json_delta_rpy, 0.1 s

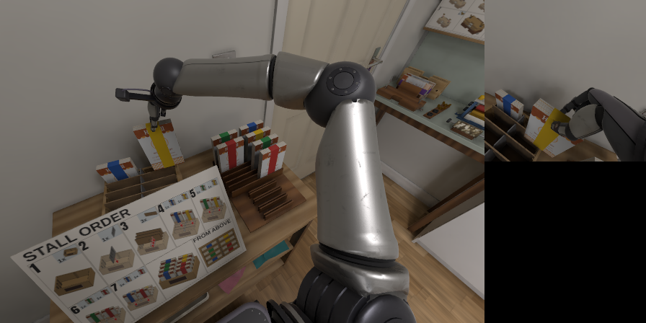R 613 -31 314, 4 39 -92, 99 -12 -1, 7, tips 13 25 105, 13 52 105, 6 38 53, -8 36 47. Base. Head -29 49. Camera 120 -39 649, 58 -32 -75, -48 -88 0

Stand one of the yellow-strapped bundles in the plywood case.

{"arm": {"position": {"x": 7.7, "y": 7.9, "z": -2.2}, "grip": 0.00}}
